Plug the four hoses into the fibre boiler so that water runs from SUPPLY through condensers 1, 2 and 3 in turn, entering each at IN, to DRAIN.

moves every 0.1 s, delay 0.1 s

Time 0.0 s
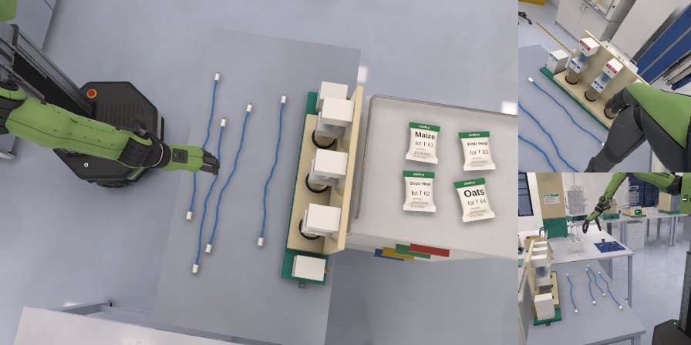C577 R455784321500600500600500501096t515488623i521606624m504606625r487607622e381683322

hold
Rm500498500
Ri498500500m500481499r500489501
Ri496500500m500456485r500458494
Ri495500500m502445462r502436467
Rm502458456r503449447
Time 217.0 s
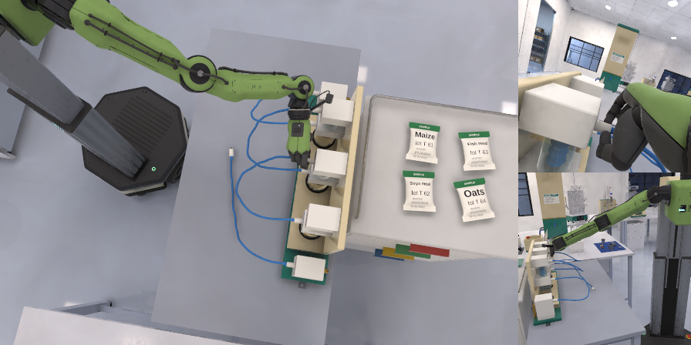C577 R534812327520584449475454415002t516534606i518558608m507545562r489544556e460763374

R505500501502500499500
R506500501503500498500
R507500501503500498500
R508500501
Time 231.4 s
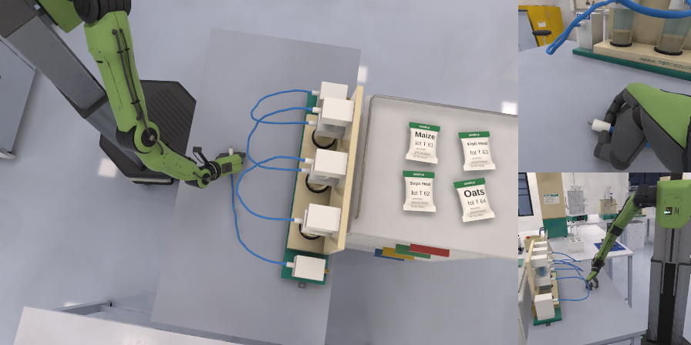C577 R474884354497586552600500505002t518534605i520558607m506543569r490540563e418782340

Rt501510496i501489495m501500497r500500497
R499498500500499501500t501508497i499490496m500500497r500500497
R490487499499496505500t501512494i496488493m500500497
R482476499500495510500i500487493m500500497r500501497
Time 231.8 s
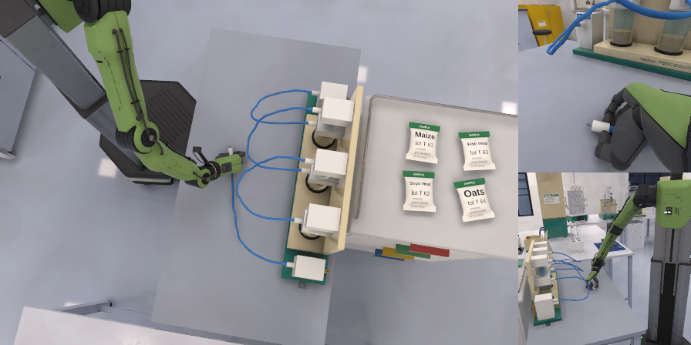C577 R473884354496586551600502505002t518534606i519559608m506543565r490540559e417782339

R484479496504500511500m500501498
R490489492508508509500t502514493i503485491
R495495487509512508500i503486492m500502499r499501499
R498497481509514508500t501510496i502488494
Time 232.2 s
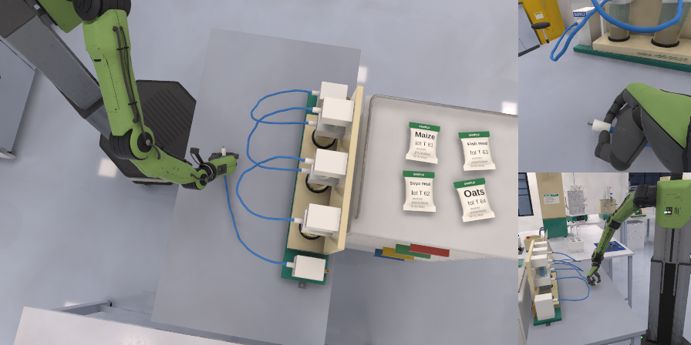C577 R467876351486580558599516502002t517534606i519558608m506544563r490541556e417772332

R500499470506515507500t501510495r500502499
R501499460501516507500
R502499453496515507500
R505498449491513506500
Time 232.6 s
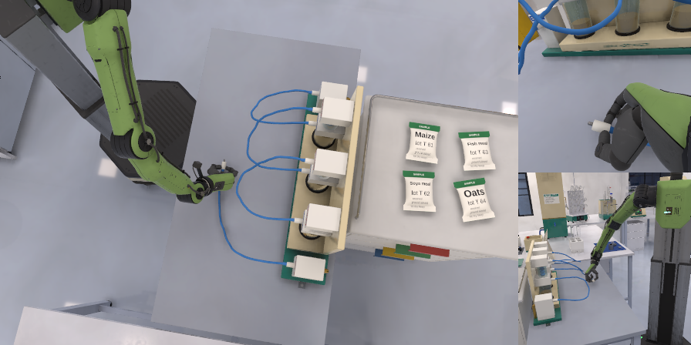C577 R467875338491576565594527481003t517534606i518559609m507546562r490544555e417773333

R508496448489512504500
R509495449488512504500
R511493450486512503500
R513491451485511502500
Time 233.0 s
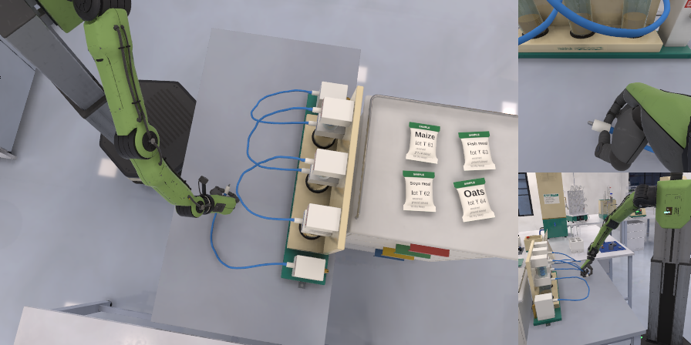C577 R470874315497585553587528460003t517534606i518559609m507546562r490544555e421771332

R516489453484510501500
R518488455484510500500
R519486458484511499500t502512494i503487492
R519485461485512498500t502510495i503488493
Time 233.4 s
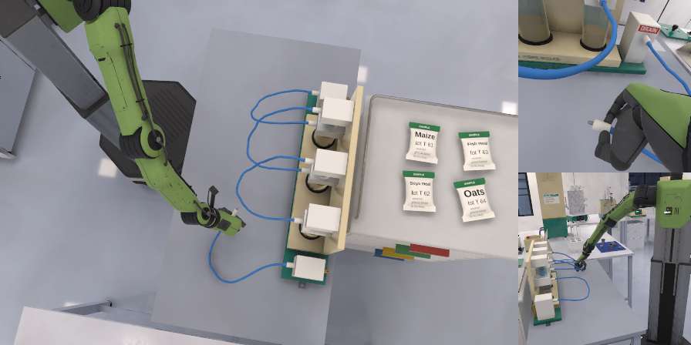C577 R477869294503595532579518441003t517534606i518559609m507546562r490544555e425767330

R521483464485512497500t502512494i502487492
R521481467485512497500t502510495i499488493
R522480470486512496500
R522480473487512494500t503513494i495487492
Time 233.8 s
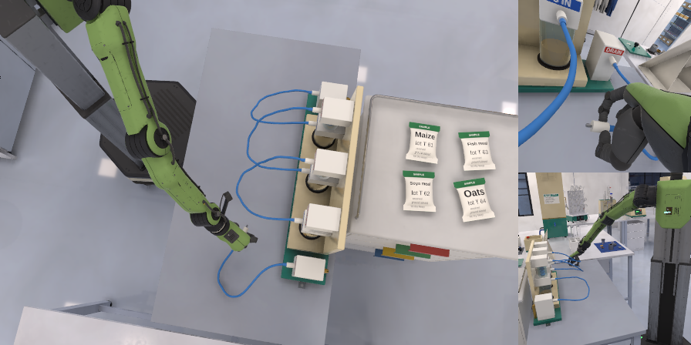C577 R486862278510599510567501426002t517534605i526557608m507546562r490544555e430764330

R523479477488513493500t503512495i496487492
R523479482489513492500i499487492
R524480487490513491500t502514493i502485491
R523481492492513490500t502516491i498483488
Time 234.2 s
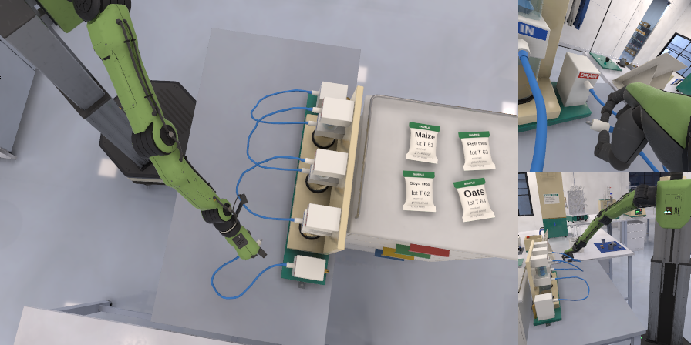C577 R497853268521597491551481416003t518534606i525558609m507546562r490544555e434762330

R523482497493513489500t504518489i499481486
R522484501495513488500t504520488i503479485
R520485505496513487500t503522487i504478484
R519484507497513486500i505478484
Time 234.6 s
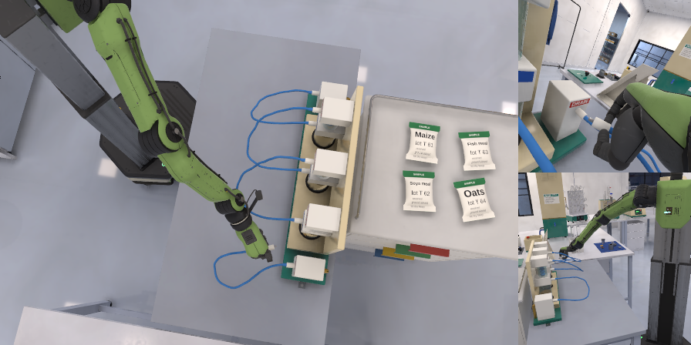C577 R506845266534591477529466410002t520535605i518558608m507546562r490544555e439761332

R518483508497512486500
R516484507497511487500
R509489505498507492500
R503496502
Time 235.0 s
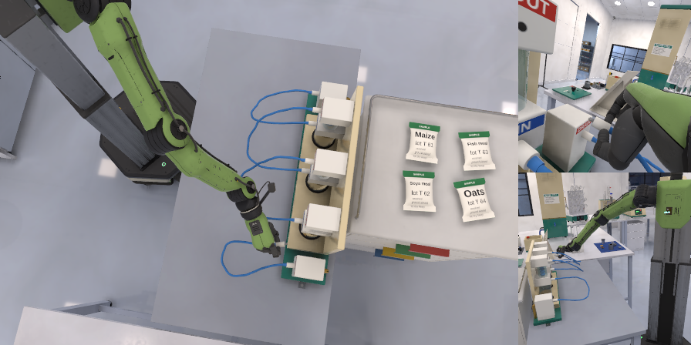C577 R514839269546582466506459409002t520535605i518558608m507546562r490544555e442761333

hold
Rt502520489i505479485
Rt501516493i504483489m500500499
Rt500511495i503487492r499501499
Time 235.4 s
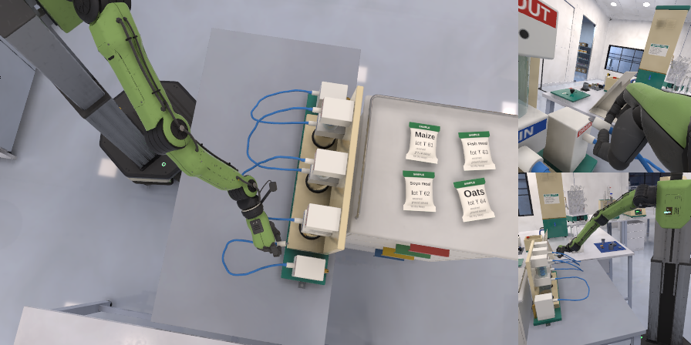C577 R514838269547582466505459409002t520535605i518558608m507546562r490544555e442761333

Rt500509496i503488493r499500499
R500498500
R500494500i502488493m500500501r500499500e500494500
R500486501e500486500
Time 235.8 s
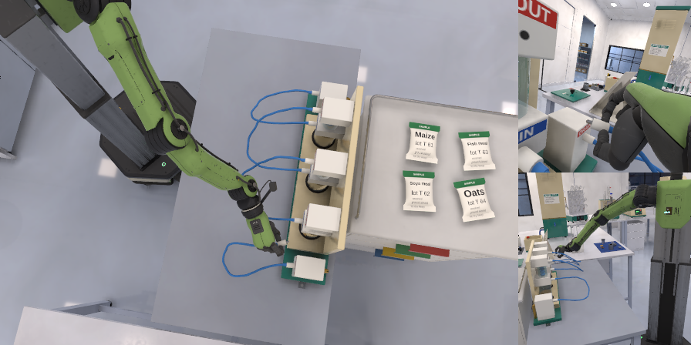C577 R514838269547581466505459409003t519534606i524558609m507546561r489544554e442761333

R500478501e500478499
R499473501e500473498
R499471500e500471497
R500473500t501511495i499487491r500500501e500473498
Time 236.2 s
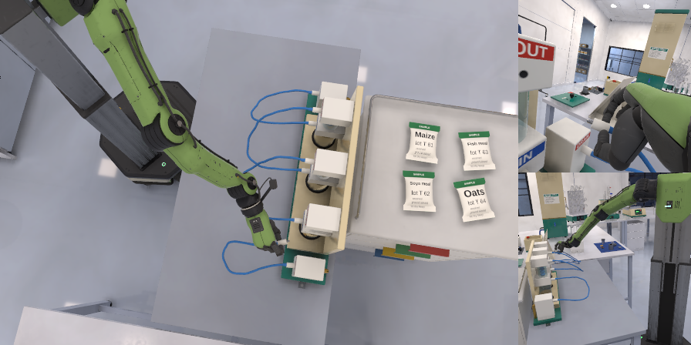C577 R514828269547581465505458409003t519534606i521558609m507546562r489543555e442753333

R500479501t501510496i499488492e500479501
R500487501e500487503
Ri496488492
Rt502511495i502489493
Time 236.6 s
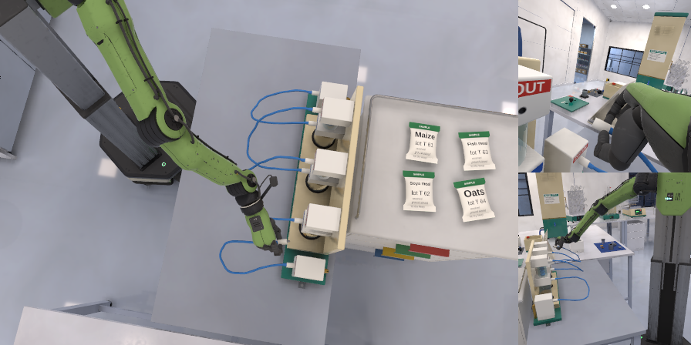C577 R514821269546582466505459409004t519534606i518558608m507546562r489543556e442744333

hold
hold
hold
hold
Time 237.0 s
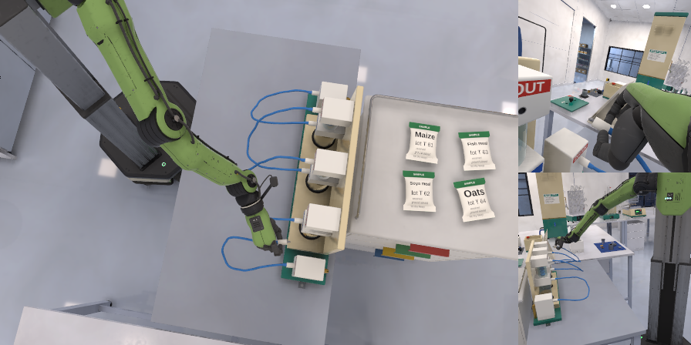C577 R514821269546582466505459409004t520534606i518558608m507546562r489543556e442744333

hold
hold
hold
hold
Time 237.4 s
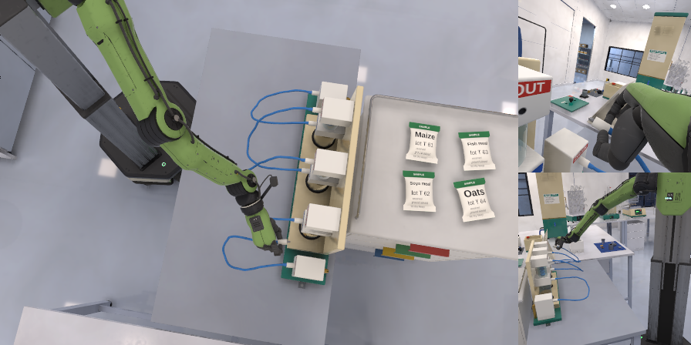C577 R514821269546582466505459409004t520534606i518558608m507546562r489543556e442744333

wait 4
Rt499511495
hold
hold
hold
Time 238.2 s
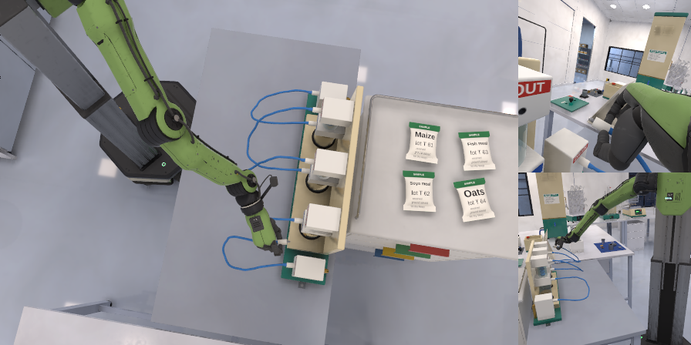C577 R514821269546582466505459409004t519534606i518558608m507546562r489543556e442744333

hold
hold
hold
hold
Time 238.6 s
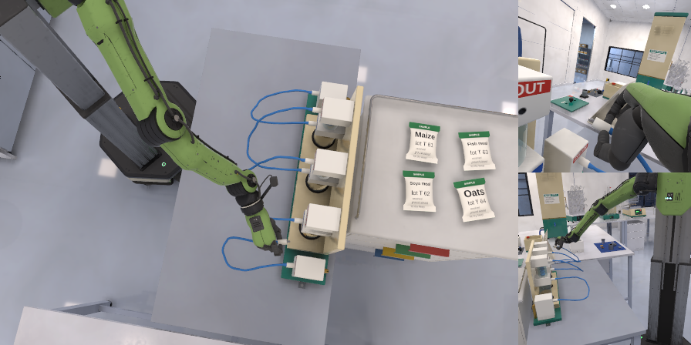C577 R514821269546582466505459409003t518534606i518558608m507546562r489543556e442744333

hold
hold
hold
hold
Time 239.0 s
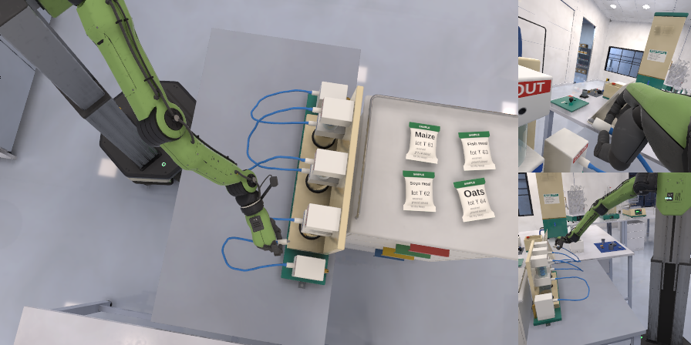C577 R514821269546582466505459409003t518534606i518558608m507546562r489543556e442744333

hold
R499497511493505501500
R497494523487509503500
R496491531485511504500t500512495i503487493
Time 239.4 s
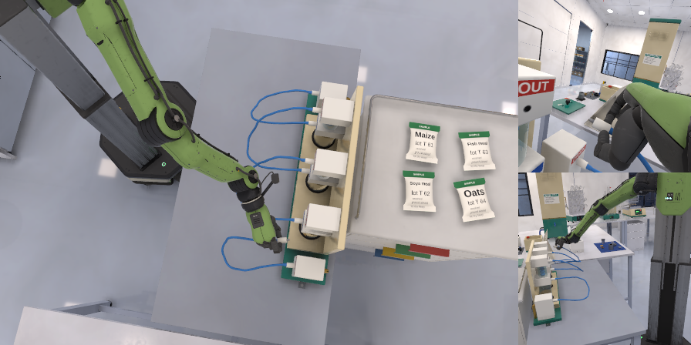C577 R514820272544580458501453412003t518534606i518558608m507546562r489543556e443744334

R494488532486512505500t500514493i503485491
R499485533488514506500t501516491i502483489
R506484532492514505500t503518490i500482487
R517488521499510503500t504520489i502480486
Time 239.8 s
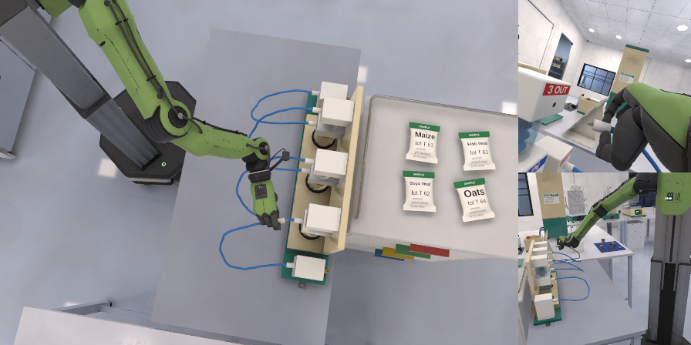C577 R513814284528573438490437423003t516534605i520558608m507546562r489543556e445747337

R523494508503505501500t505522487i504478484
R516498500503502501500
R506499499
R500500500
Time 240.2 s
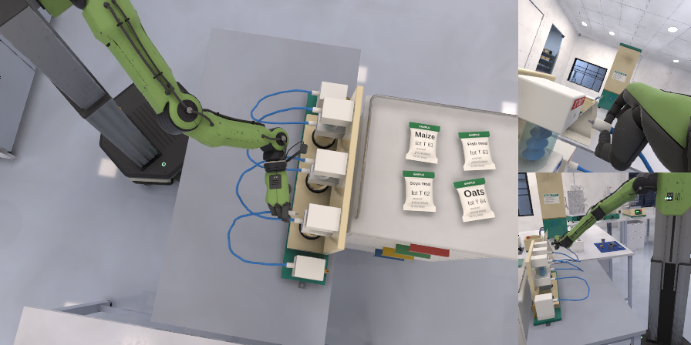C577 R519812288521575438486439422002t517535605i518558608m507546562r489543556e451750342

Rt503518491i504481488
Rt502514494i503485491m500500499r500501499
Rt501510496i502489494
Ri502488493
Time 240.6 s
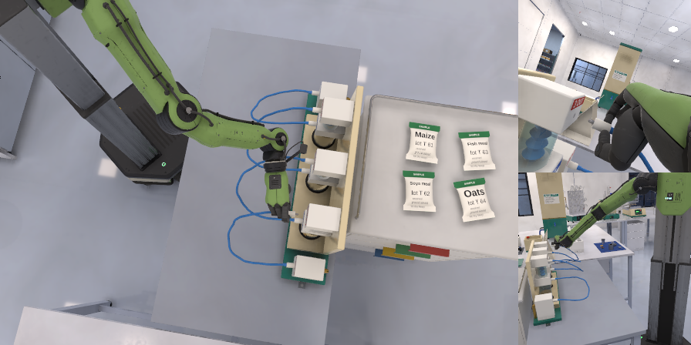C577 R519812288522575438486439422003t517534606i519558608m507546562r489544555e451750342

hold
hold
hold
R500499500500500500500m500500501r500499501
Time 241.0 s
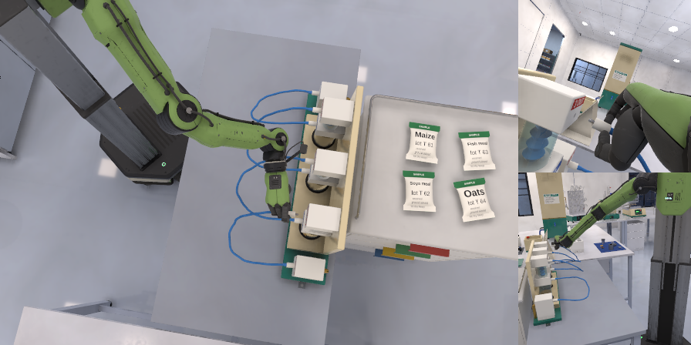C577 R519812288522575438486439422003t517534606i518558608m507546561r489544555e451750342

hold
hold
hold
hold
R500500501
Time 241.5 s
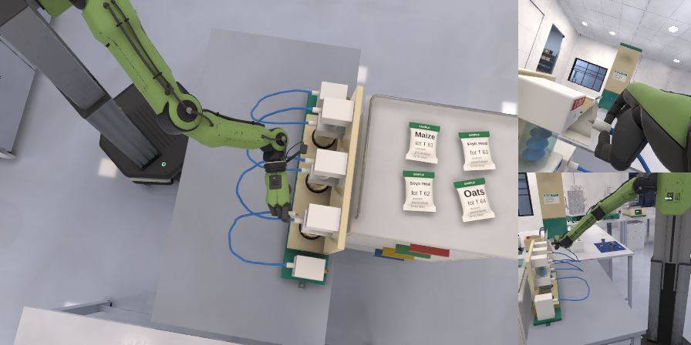C577 R519812288522575438486439422003t517534606i518558608m507546562r489543556e451750342

hold
hold
hold
hold
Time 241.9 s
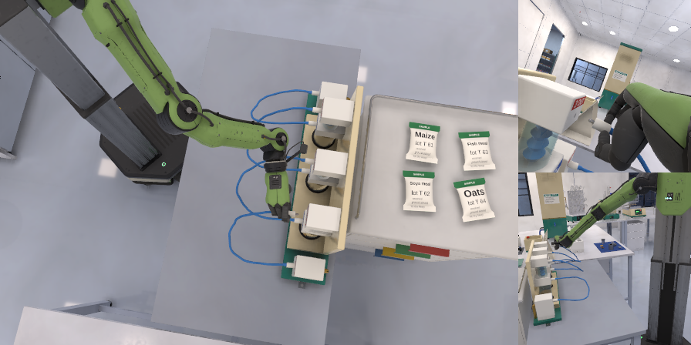C577 R519812288522575438486439422003t517534606i518558608m507546562r489543556e451750343

hold
hold
hold
hold
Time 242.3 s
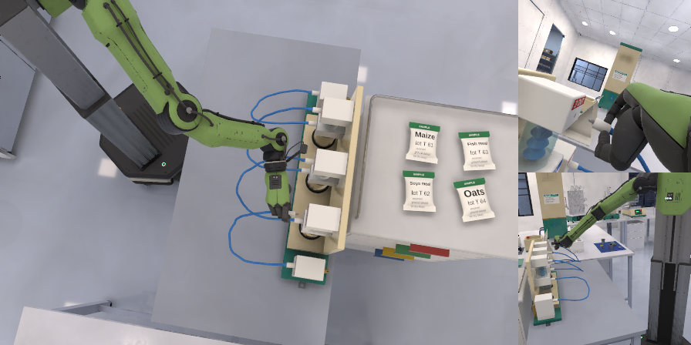C577 R519812288522575438486439422003t517534606i518558608m507546562r489543556e451750343

hold
hold
hold
hold
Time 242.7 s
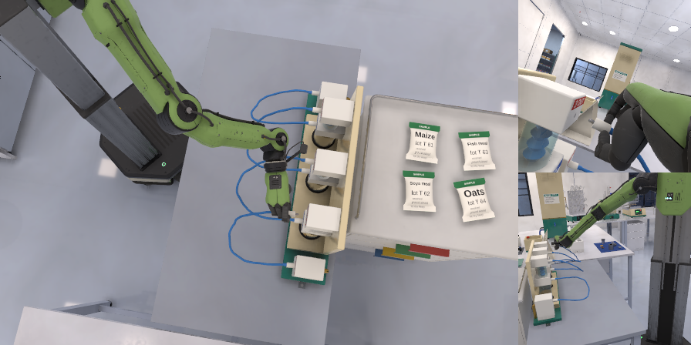C577 R519812288522575438486439422003t517534606i518558608m507546562r489543556e451750342

hold
hold
hold
hold
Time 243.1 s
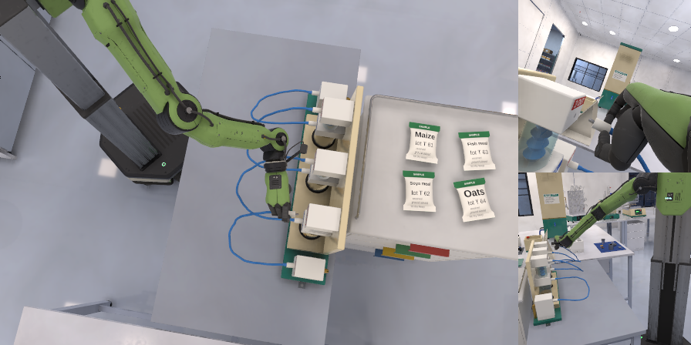C577 R519812288522575438486439422003t517534606i518558608m507546562r489543556e451750342

hold
hold
hold
hold
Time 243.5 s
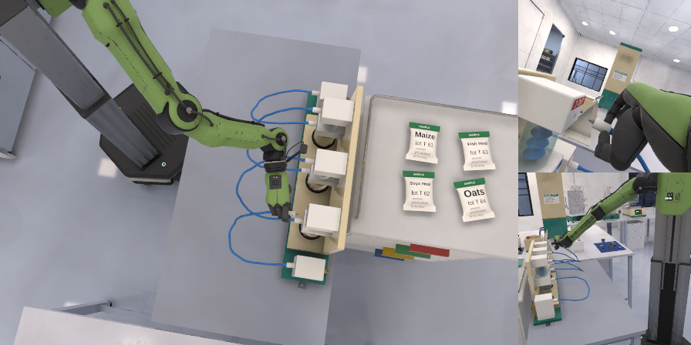C577 R519812288522575438486439422003t517534606i518558608m507546562r489543556e451750342

hold
hold
hold
R507499500502501505500
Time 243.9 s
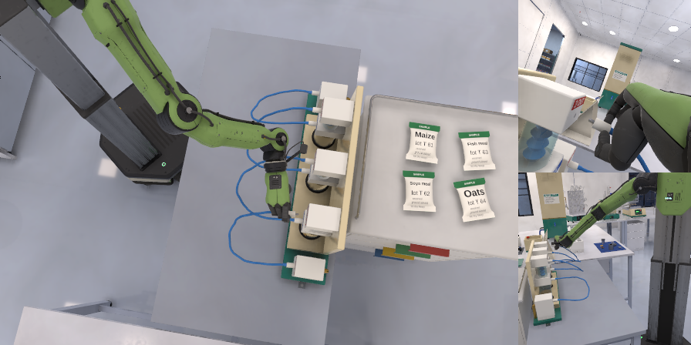C577 R519812288522575438486439422003t517534606i518558608m507546562r489543556e451750342

R514498499504502509500
R515498499505501507500t502512494i503487492
R512499499504500503500t501511495i502488493
R508499499503500501500t502513494i503486492
